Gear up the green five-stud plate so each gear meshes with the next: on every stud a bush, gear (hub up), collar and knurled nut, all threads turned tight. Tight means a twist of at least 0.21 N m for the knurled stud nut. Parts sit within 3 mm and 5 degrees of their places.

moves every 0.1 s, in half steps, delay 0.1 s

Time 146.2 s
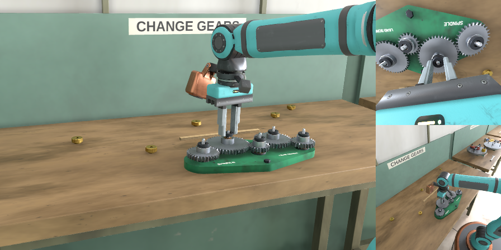C516 R530587506500600500414500449026

hold
hold
R501500498500500500510
R501498498500500500524
hold
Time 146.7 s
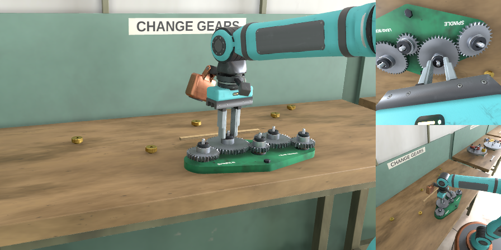C516 R530587506500600500414500449034

hold
hold
hold
R501484498
R498468499
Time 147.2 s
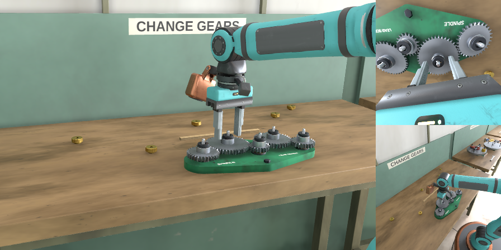C516 R530587506500600500414500449050

R482444502500498500500
R458430507500496500500
R417444515500492500500
R382470522500492500500
